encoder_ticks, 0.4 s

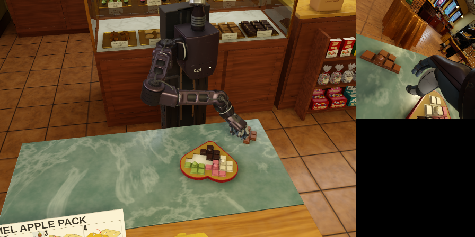R joints 90 36 -103 117 52 -52 56, 470 3 66, 1 3 -100, 77 64 3, 32, tips 13 17 104, 20 61 105, 6 62 105, -8 34 55, -18 33 49. Torso joints 643. Camera 1318 -620 1007, -71 29 -64, 38 93 0
3067,2456,879,3379,2645,1454,2682,32,13,17,104,20,61,105,6,62,105,-8,34,55,-18,33,49,643

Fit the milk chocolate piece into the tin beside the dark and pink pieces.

3084,2218,842,3405,2556,1199,3114,31,13,17,104,20,62,105,6,62,105,-8,34,55,-18,33,49,647
